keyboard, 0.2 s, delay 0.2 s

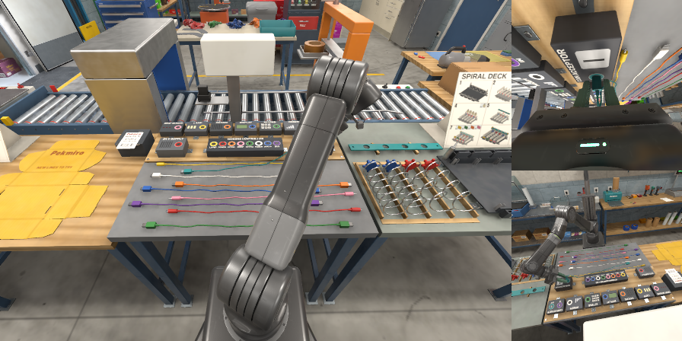R 234 517 710, -65 76 -1, 2 1 -100, 25. Base. Head 0 45. Camera 1452, 0 71 71, 100 0 0

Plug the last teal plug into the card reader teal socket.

> d1 r1 z3
